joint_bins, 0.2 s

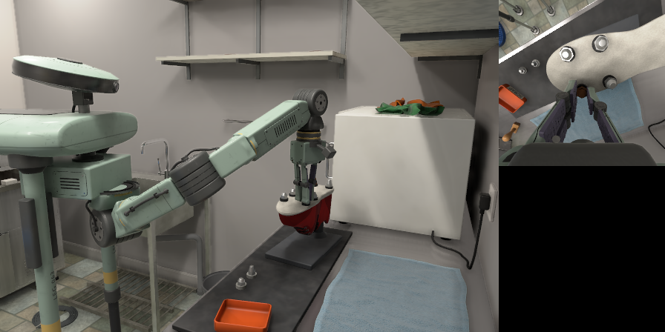R joints 32 117 -71 75 -66 113 94, 733 102 1119, 0 0 -100, 65 76 -1, 17. Torso joints 617. Base. Camera 779 -895 1406, -19 96 -21, 98 20 0

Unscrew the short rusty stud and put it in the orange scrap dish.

125 122 136 128 120 134 48 25 128 128 128 128
